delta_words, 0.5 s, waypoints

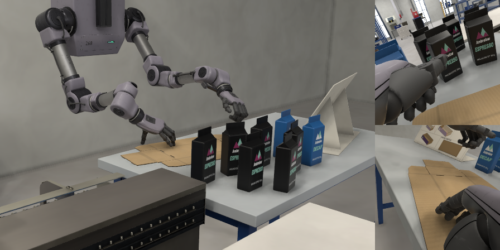R -103 539 1900, 12 90 41, 99 -12 -2, 96, tips 14 -12 123, 26 105 124, 5 106 125, -16 110 120, -40 102 103. L 172 462 1888, -10 93 -36, -64 22 74, 0, tips 65 -95 80, 23 -62 92, 5 -63 97, -12 -59 92, -30 -53 79. Base. Camera 1354, 1 24 97, 100 -3 0

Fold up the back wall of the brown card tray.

R left 8 up 5 away 11 tipnear 1 ccw 7 tipright 10t501500500i500500500m500500500r501496501 L right 8 down 6 near 11 tipnear 1i500500500m500500501r500500500l500500500 B500500500
